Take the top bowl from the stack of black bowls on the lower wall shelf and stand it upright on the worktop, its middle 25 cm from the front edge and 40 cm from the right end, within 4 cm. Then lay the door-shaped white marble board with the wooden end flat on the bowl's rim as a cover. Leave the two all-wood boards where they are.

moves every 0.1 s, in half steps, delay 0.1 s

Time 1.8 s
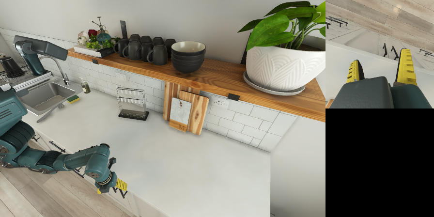C538 R436689330504600505400504492092e366656348

hold
R500496500
R500486500e500486500
R500472500e500470500
R500462500e500460500
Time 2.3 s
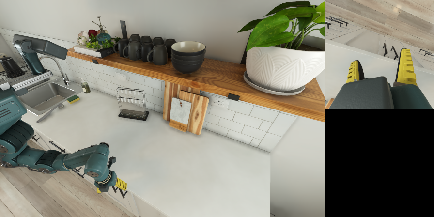C538 R436687330504600505400504492092e367655348

R500454500e502458499
R500450500e503458501
R500454500e502458499
R500460500e500460500
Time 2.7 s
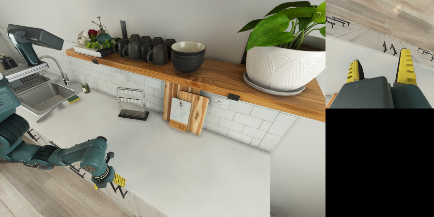C538 R437677330504600505400504492092e367646348

R500462500e500460500
R500460500e500460500
R500460500e500460500
R500464500e500462500
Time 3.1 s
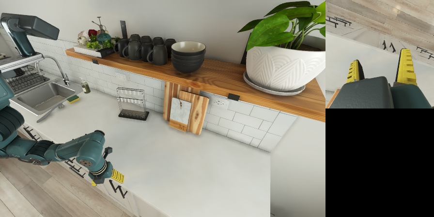C538 R437668330504600505400504492092e367637348

R500464500e500462500
R500462500e500462500
R500464500e500462500
R500468500e498464501
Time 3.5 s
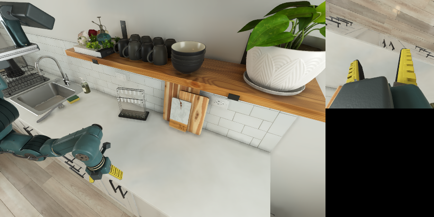C538 R437659330504600505400504492092e367628348

R500476500e496468500
R500488500e496480502
Re498494501
hold
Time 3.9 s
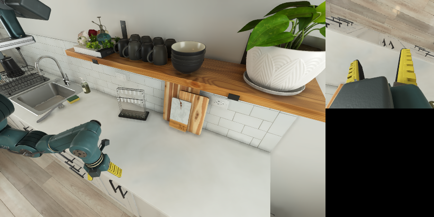C538 R436655330504600505400504492092e366622348

hold
hold
hold
B500494505
B500482516
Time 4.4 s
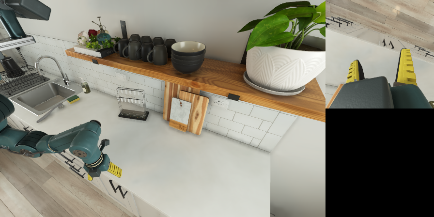C538 R437655330504600505400504492092e366622348

B500467528
B499454538
B498446544
B496443547
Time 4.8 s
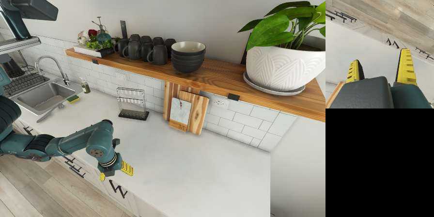C538 R452655331504600505402504483092e378622343

B494445547
B493451542
B492461534
B494474523
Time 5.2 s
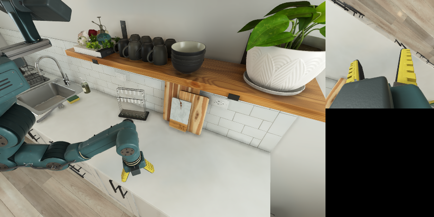C538 R473655332503600505405504470092e399622334

B498488511
hold
hold
hold
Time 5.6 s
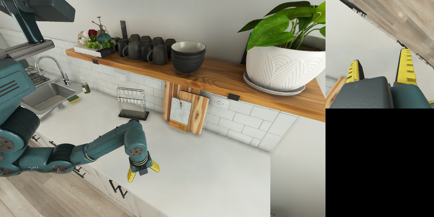C538 R477655332502600506406504467092e405622331

hold
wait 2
E488500
E464501
E432502
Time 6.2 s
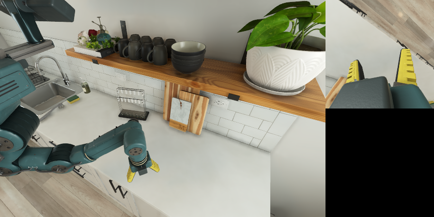C538 R477655332503600506406504467092e405622331

E400502
E374502
E358503
E354503
